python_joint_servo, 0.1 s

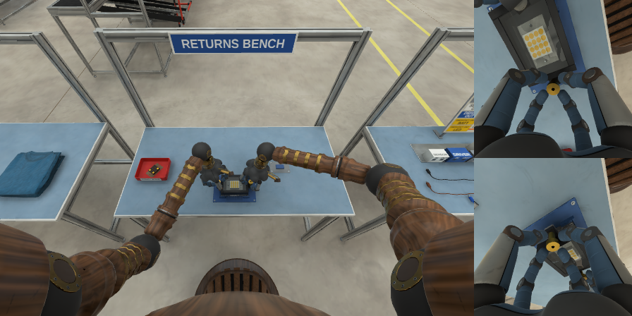R joints 43 56 -111 93 58 -65 -42, 591 -80 86, 1 17 -99, -22 96 16, 35, tips 0 -28 178, 28 0 179, 0 27 179, -28 0 178. L joints 43 15 -65 93 23 -95 47, 591 98 86, 0 -17 -98, -92 -38 7, 35, tips 0 28 178, 27 0 179, 0 -27 178, -27 0 179. Torso joints 651. Base. Camera 109 -1 1024, 56 0 -83, -1 -100 0
right.servo_j([0.743, 0.970, -1.942, 1.616, 1.004, -1.140, -0.740])
right.gripper.move(0.035)
right.move_thumb(0.000, -0.028, 0.178)
right.move_index(0.028, 0.000, 0.179)
right.move_middle(0.000, 0.027, 0.179)
right.move_ring(-0.028, 0.000, 0.178)
left.servo_j([0.749, 0.263, -1.136, 1.620, 0.401, -1.655, 0.829])
left.gripper.move(0.035)
left.move_thumb(0.000, 0.028, 0.178)
left.move_index(0.027, 0.000, 0.179)
left.move_middle(0.000, -0.027, 0.178)
left.move_ring(-0.027, 0.000, 0.179)
torso.move(0.651)
base.move(0.000, 0.000, 0.000)

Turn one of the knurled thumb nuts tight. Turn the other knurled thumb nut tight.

right.servo_j([0.710, 1.037, -1.997, 1.613, 1.058, -1.072, -1.116])
right.gripper.move(0.033)
right.move_thumb(0.000, -0.026, 0.178)
right.move_index(0.025, 0.000, 0.178)
right.move_middle(0.000, 0.024, 0.178)
right.move_ring(-0.025, 0.000, 0.178)
left.servo_j([0.692, 0.234, -1.048, 1.621, 0.365, -1.665, 1.222])
left.gripper.move(0.032)
left.move_thumb(0.000, 0.026, 0.178)
left.move_index(0.024, 0.000, 0.178)
left.move_middle(0.000, -0.024, 0.177)
left.move_ring(-0.024, 0.000, 0.178)
